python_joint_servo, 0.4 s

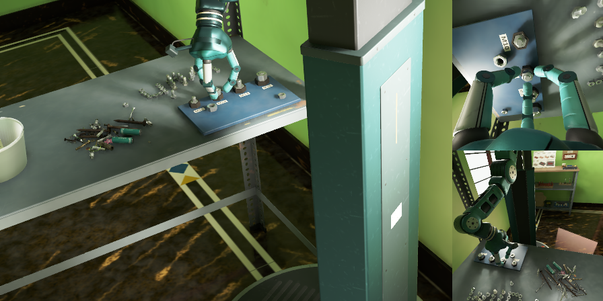R joints 39 21 52 20 -107 30, 363 -181 736, 1 0 -100, 35 -94 0, 29, tips 0 -23 152, 20 11 153, -20 11 152. Torso joints 752. Base. Camera -648 1034 1566, 54 -65 -54, -81 -57 -12
arm.servo_j([0.677, 0.363, 0.900, 0.351, -1.864, 0.527])
arm.gripper.move(0.029)
arm.move_thumb(0.000, -0.023, 0.152)
arm.move_index(0.020, 0.011, 0.153)
arm.move_middle(-0.020, 0.011, 0.152)
torso.move(0.752)
base.move(0.000, 0.000, 0.000)

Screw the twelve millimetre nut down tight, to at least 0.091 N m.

arm.servo_j([0.518, 0.409, 0.822, -0.156, -1.909, -0.230])
arm.gripper.move(0.030)
arm.move_index(0.020, 0.011, 0.152)
